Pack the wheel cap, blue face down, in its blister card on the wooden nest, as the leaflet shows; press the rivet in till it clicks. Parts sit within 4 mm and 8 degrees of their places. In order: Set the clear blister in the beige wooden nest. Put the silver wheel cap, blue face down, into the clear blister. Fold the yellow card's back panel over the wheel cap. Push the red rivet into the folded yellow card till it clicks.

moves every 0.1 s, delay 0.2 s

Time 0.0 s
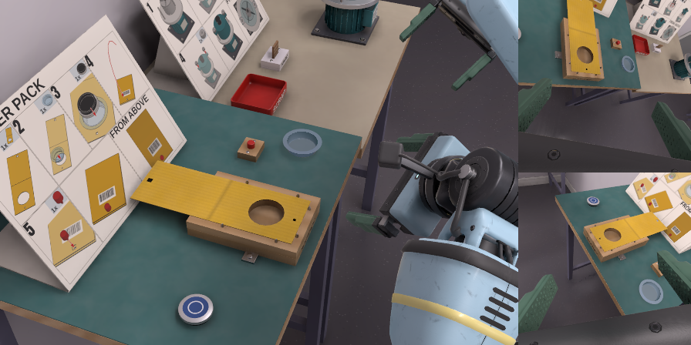C543 R572660488427553457434461565110e648682557 L540652408463560571558456568110e536665312

hold
B505499500
B518496501
B531492502
B537491502
B531493501
B516496501
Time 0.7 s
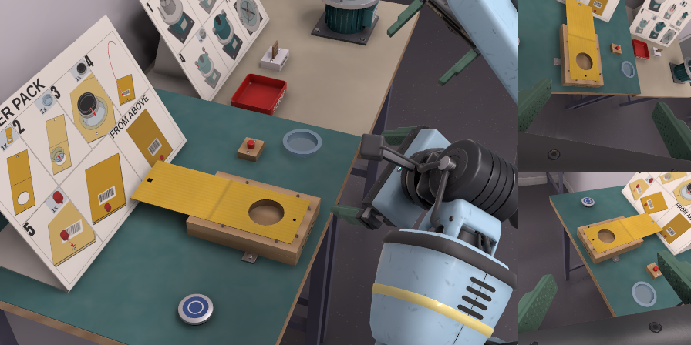C543 R565660493427553457434461564110e642682561 L533652413462560571558456568110e531665316

hold
hold
hold
hold
hold
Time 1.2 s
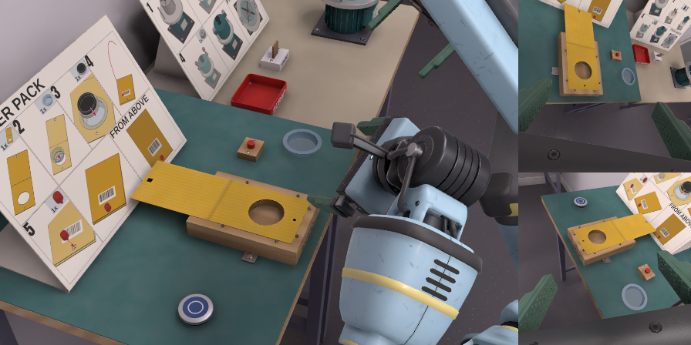C543 R560660496427553457434461564110e635682566 L528652416462560571558456568110e524665320

hold
hold
R499496502499501498490 L498497500502499499466
R497493504497501496500 L495494501504498498500
R495489506494502494500 L493492501505497498500
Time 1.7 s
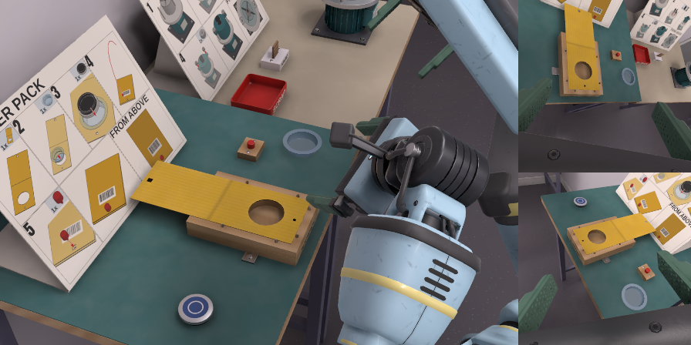C543 R559659497428554457434462565108e634682566 L527651417462559571557455568103e524665320

R494486507492504491500 L494492501506497498500
R492488506492505488500 L494492500506497498500
R490492505493505487500 L493491500506497498500
R488496502493505487500 L488484500510495496500
R486500501494506487500 L481475500516492494500
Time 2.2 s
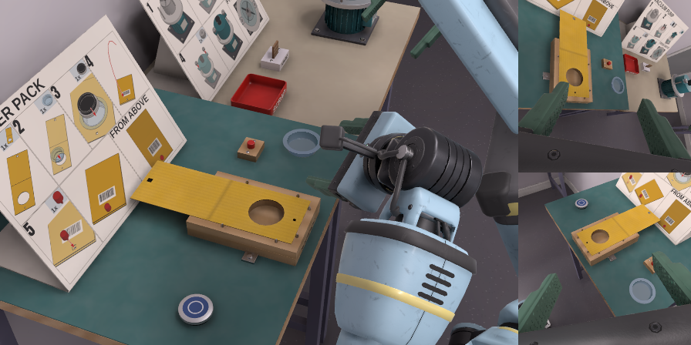C543 R555654500435560454434483573100e626678565 L524647417461553575551445566076e525666319

R485504499496507487500 L473465497522489493500
R484507498497507487500 L467458493526488492500
R483509497497508488500 L465455488528488493500
R483512497498509488500 L465455484529488494500
R483514497499510488500 L466456481528489495500
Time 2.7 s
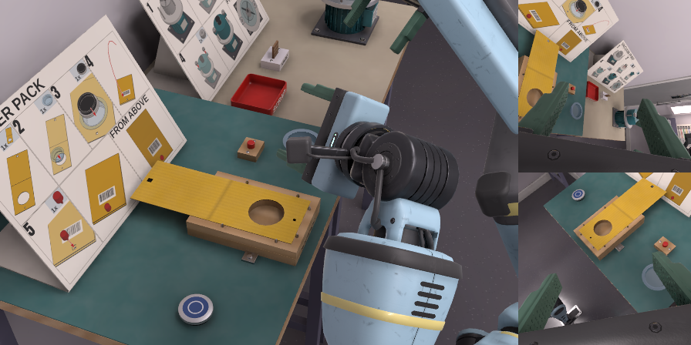C543 R548655500444570455441504580100e616675563 L511630415453531583533419549076e527668317

R483516498500510489500 L466456477527490496500
R482518499500511489500 L468457474527491498500
R482520499501511490500 L470458470527492499500
R483522500502511490500 L472459467526493500500
R484524501502512491500 L474459465525494502500
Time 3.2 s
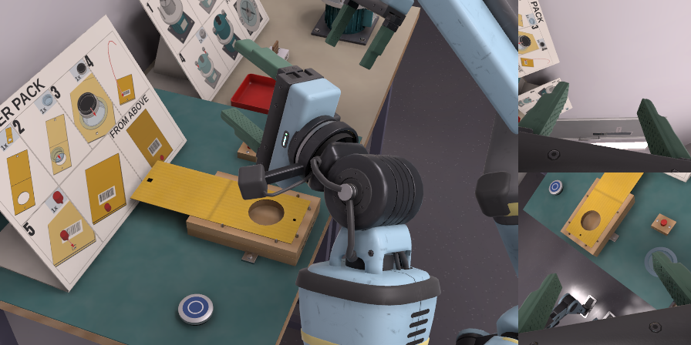C543 R539664499452580464459516590100e606673559 L493607403439494579520402508076e529672314

R484526502503513492500 L477461463525495504500
R484528504503513492500 L479461460525496506500
R486529505504513493500 L483462458524497509500
R487530507505513493500 L487462457523499512500
R488531509505513494500 L494467462519502516500
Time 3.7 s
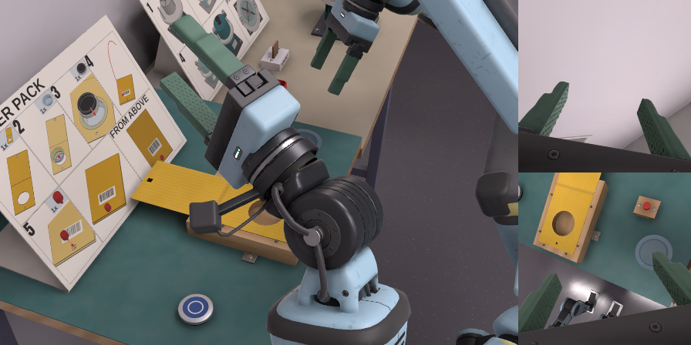C543 R530678500460589478484517597100e598674555 L480586383434457562526410465076e529677315

R489533511505513495500 L500473469515504518500
R490535513506513495500 L504483482509505516500
R492534514506513496500 L506492494503505513500
R495530513505511497500 L506499501499504510500e517487477
R497524511504508498500 L503501501499502506500e514488482
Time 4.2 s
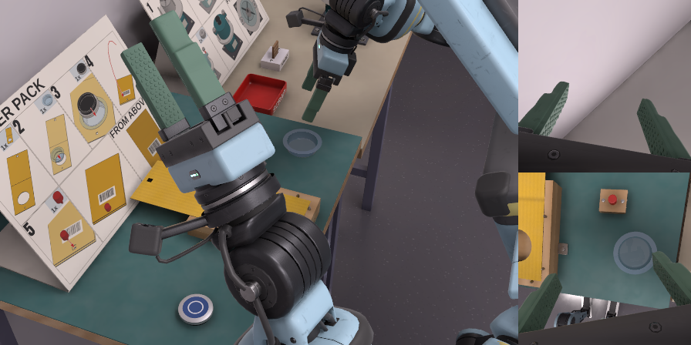C543 R524697507467594498512506599100e595680553 L479572368456425550545433441076e530680314

R498516508503505499500 L501502502500501503500e502500498
R499510506502504499500 L501502502499502503500e490512514
R499507504502503500500 L501503504498503503500
R499507503 L502502504498502503500
R500503502501501500500 L502501502
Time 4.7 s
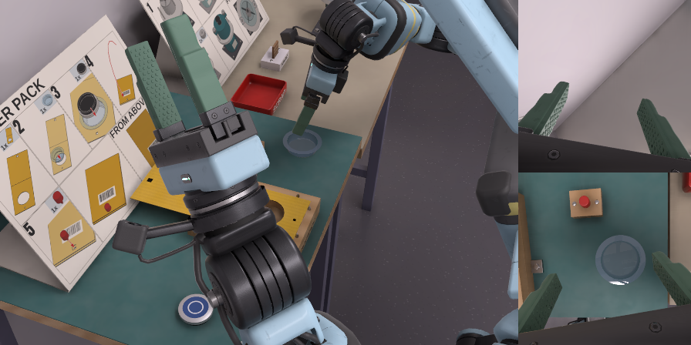C543 R523705511470595506522501598100e596682552 L480572368463423552548436440076e532680313

hold
hold
hold
L501506508496503503500
L504512515492505506500
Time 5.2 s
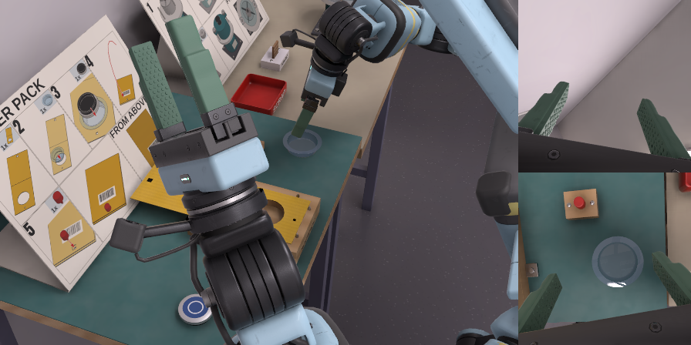C543 R523707512470595508523500597100e596682552 L480573369465423554548436440076e529683317

L504520522489507507500
L505525526486508507500
L504533532483508506500
L503539535481508505500
L501545537479508503500
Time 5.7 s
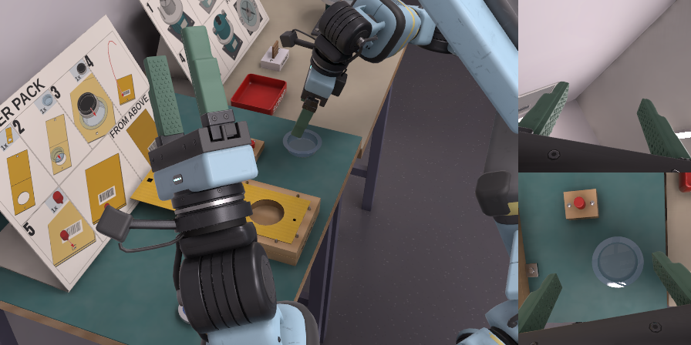C543 R523707512470595508523500597100e596682552 L482583379480432570549431447076e523691330

L500548536478508501500e502504498
L500550534478507500500e503502494
L500551531478506499500e504501493
L499553529478504499500e504499492
L498554527478504499500
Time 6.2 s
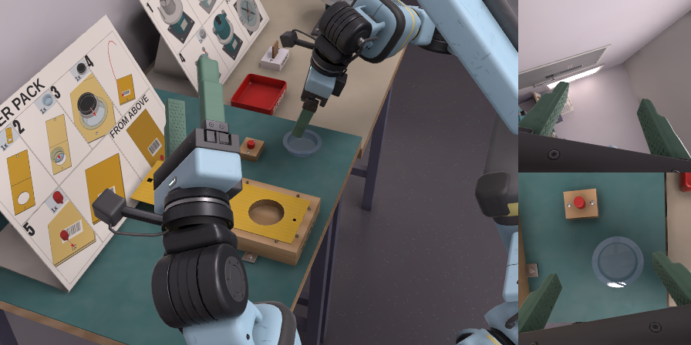C543 R523707512470595508523500597100e596683552 L483607398493463593546417470076e523694332

L498555524477504498500
L498555522477503498500
L499557519476502498500e502494492
L499558517476501498500e501493493
L498557513476500498500e500493495
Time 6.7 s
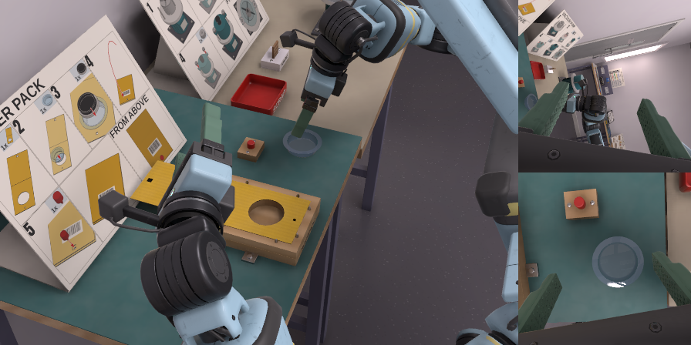C543 R523707512470595507523500597100e596683552 L482637412499504600543410504076e524694330

L498558511475500498500
L498560508473499499500
L497559504473498500500
L496560500471497501500
L496559497469496502500
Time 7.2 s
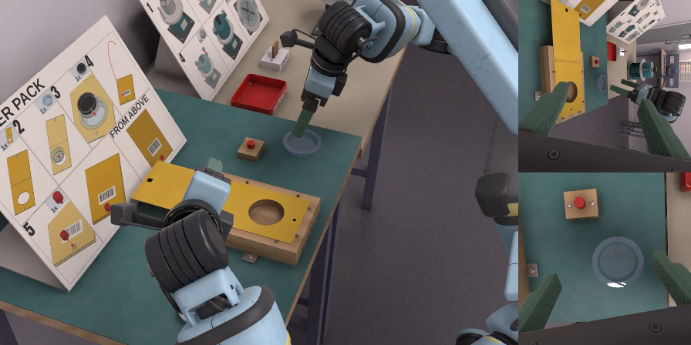C543 R523707512470595507523500597100e596683552 L481668418499548587541420544076e524691328

L494559494467495504500
L492555490466494506500
L491546487467493509500
L491535487471493511500
L492522489478494510500
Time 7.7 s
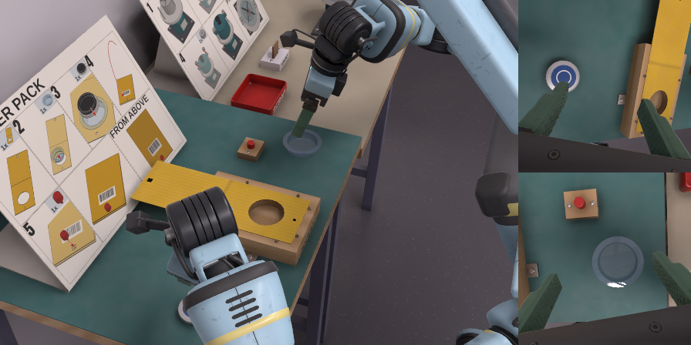C543 R523707512470595508523500597100e596683552 L477701415485591540539468586076e520687333

L494512493486496507500
L496507495490498505500
L497505496492498504500
hold
L500501500499500501500
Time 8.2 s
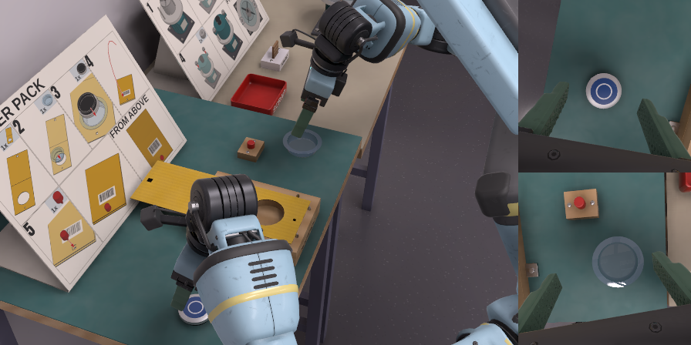C543 R523707512470595508523500597100e596683552 L474709411471595512535499594076e518686338

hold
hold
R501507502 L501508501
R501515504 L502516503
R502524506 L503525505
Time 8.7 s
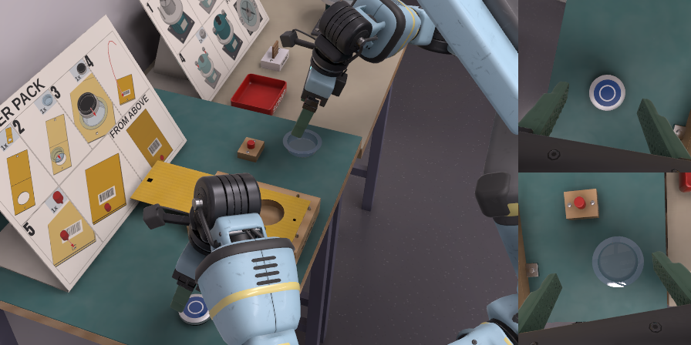C543 R523707512470595507523500597100e596683552 L474709411470595511535500594076e518686338

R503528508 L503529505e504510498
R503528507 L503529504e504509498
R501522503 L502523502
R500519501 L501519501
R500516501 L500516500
